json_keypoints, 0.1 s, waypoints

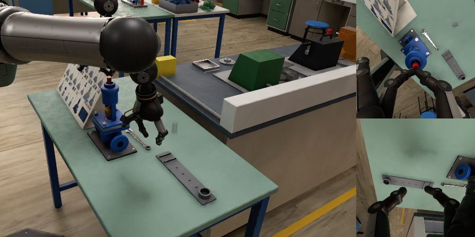R 445 -298 202, 17 4 -98, -26 97 0, 38, tips 0 -28 145, 23 103 129, 0 27 146, -23 103 129. L 436 -3 309, 1 0 -100, 71 -70 1, 0, tips 0 8 144, 23 -96 135, 0 -5 146, -23 -97 134. Base. Camera -9 -1039 778, 51 70 -50, 83 -56 7
{"right": {"points": [423.9, -302.7, 320.2, 452.3, -325.4, 202.2, 437.2, -269.8, 202.0], "thumb": [0.0, -28.5, 145.0], "index": [23.0, 102.5, 129.0], "middle": [0.0, 26.9, 146.4], "ring": [-23.0, 103.0, 128.7]}, "left": {"points": [435.0, -2.5, 428.6, 443.2, -9.6, 308.7, 428.9, 4.5, 308.5], "thumb": [0.0, 7.6, 144.4], "index": [23.0, -96.0, 134.6], "middle": [0.0, -4.5, 146.2], "ring": [-23.0, -97.0, 133.8]}, "base": [0.0, 0.0, 0.000]}

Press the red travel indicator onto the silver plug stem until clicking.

{"right": {"points": [423.6, -302.9, 320.3, 451.9, -325.7, 202.4, 436.9, -270.2, 202.1], "thumb": [0.0, -28.5, 145.3], "index": [23.0, 102.6, 129.8], "middle": [0.0, 26.9, 147.0], "ring": [-23.0, 102.3, 128.4]}, "left": {"points": [434.4, -2.6, 423.9, 442.6, -9.6, 304.0, 428.4, 4.4, 303.8], "thumb": [0.0, 5.7, 143.4], "index": [23.0, -89.0, 139.6], "middle": [0.0, -1.5, 144.2], "ring": [-23.0, -90.0, 138.9]}, "base": [0.0, 0.1, 0.000]}
